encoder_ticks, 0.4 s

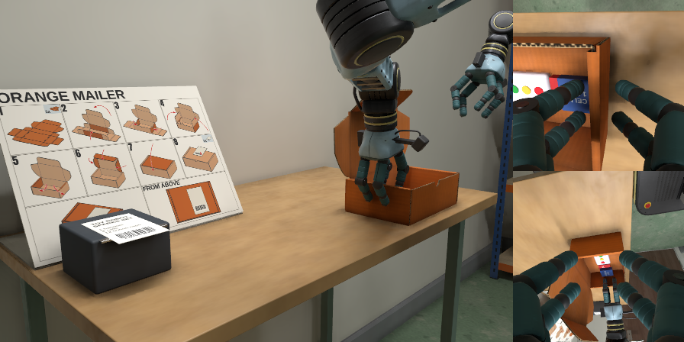R joints -9 80 1 111 105 -72 -154, 408 -320 985, 9 49 -87, -98 19 0, 39, tips 19 -27 131, 19 28 132, -19 27 131, -19 -27 131. L joints 60 30 -89 95 65 -67 -23, 429 38 836, 3 -19 -98, 2 98 -19, 29, tips 19 24 131, 19 -21 131, -19 -21 131, -19 22 131. Torso joints 765. Base. Camera -29 841 1057, 70 -69 -19, -70 -71 -1
1948,2959,2060,3306,3242,1233,293,39,19,-27,131,19,28,132,-19,27,131,-19,-27,131,2726,2385,1032,3130,2785,1281,1782,29,19,24,131,19,-21,131,-19,-21,131,-19,22,131,765,0,0,2048

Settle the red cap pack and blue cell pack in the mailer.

1951,2958,2057,3305,3242,1232,292,39,19,-27,131,19,28,132,-19,28,132,-19,-27,131,2726,2385,1032,3130,2785,1281,1782,64,19,40,131,19,-40,131,-19,-40,131,-19,40,131,765,0,0,2048
